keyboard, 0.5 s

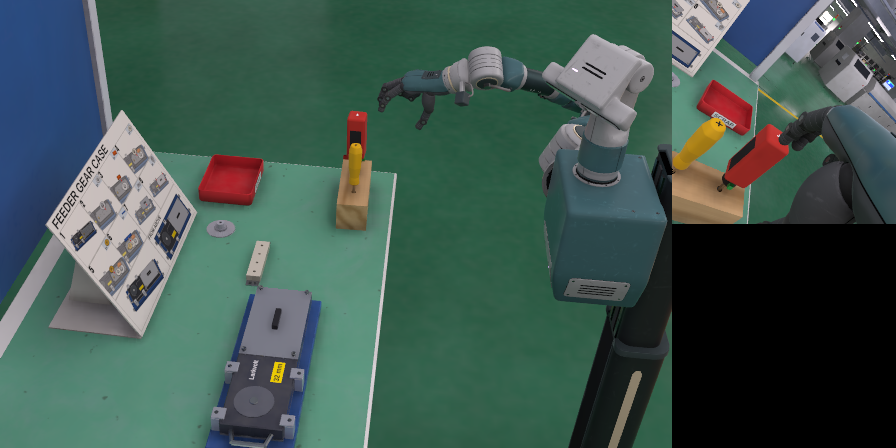R 176 982 1701, -32 93 19, -90 -36 25, 78, tips 15 3 125, 23 94 126, 6 97 125, -10 40 66, -21 39 60. Base. Camera 1236, 2 60 80, 100 -3 0

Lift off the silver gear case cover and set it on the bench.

> a59 f12 s103 k2 q3 l4 x42 thumb 0 18 0 index 0 -20 0 middle 0 -19 0
